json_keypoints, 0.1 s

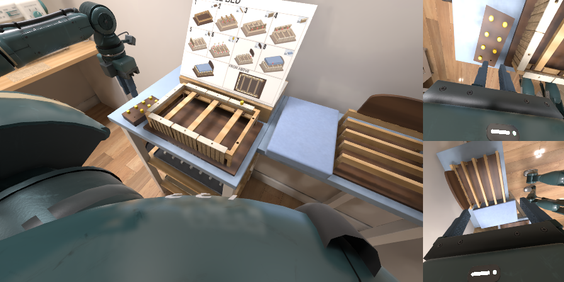R 548 -258 350, 0 0 -100, -100 0 0, 110. L 365 529 122, 0 -1 -100, 0 -100 1, 24. Base. Head 31 52. Camera 94 39 465, 53 32 -78, 52 -85 0
{"right": {"points": [548.0, -257.2, 469.9, 613.1, -257.5, 350.0, 483.1, -257.9, 349.9]}, "left": {"points": [365.8, 529.9, 242.3, 365.4, 507.0, 122.5, 365.2, 551.4, 122.2]}, "base": [0.0, 0.0, 0.000], "head": [0.548, 0.900]}

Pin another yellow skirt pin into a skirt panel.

{"right": {"points": [548.0, -257.2, 470.1, 613.2, -257.6, 350.2, 483.2, -258.0, 350.0]}, "left": {"points": [349.2, 558.9, 212.7, 348.6, 536.4, 92.8, 348.4, 580.7, 92.7]}, "base": [0.1, -0.1, 0.000]}
